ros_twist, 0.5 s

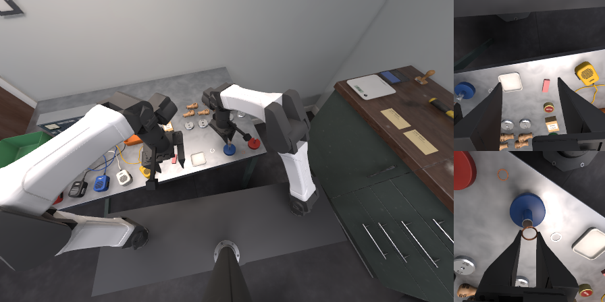R 390 -85 87, 3 3 -100, -53 85 1, 21. L 245 142 203, 4 -1 -100, -4 100 -1, 75. Camera 18 -11 688, 47 -8 -88, -17 -98 0

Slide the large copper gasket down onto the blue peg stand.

right_twist: {linear: {x: -0.005, y: -0.012, z: -0.034}, angular: {x: 0.00, y: 0.01, z: 0.00}}
right_gripper: {position: 0.019}
left_twist: {linear: {x: 0.000, y: 0.001, z: 0.000}, angular: {x: 0.00, y: 0.00, z: 0.00}}
left_gripper: {position: 0.075}
